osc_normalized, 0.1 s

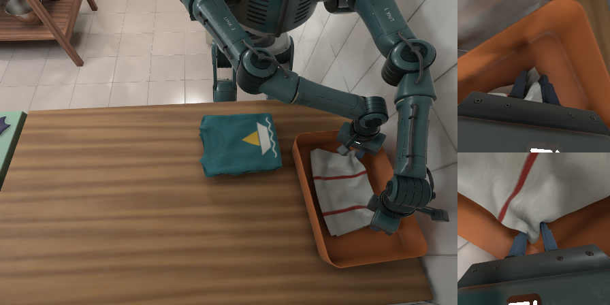R 475 227 31, 15 25 -96, -66 -69 -29, 29. L 683 228 29, 20 25 -95, 74 -67 -2, 29. Base. Camera 709 -225 665, -41 8 -91, 12 99 3

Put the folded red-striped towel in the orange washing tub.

[0.000, -0.002, 0.003, -0.002, -0.003, -0.001, 0.33, -0.001, -0.002, 0.002, 0.002, -0.006, 0.001, 0.34, 0.000, 0.000, 0.000]
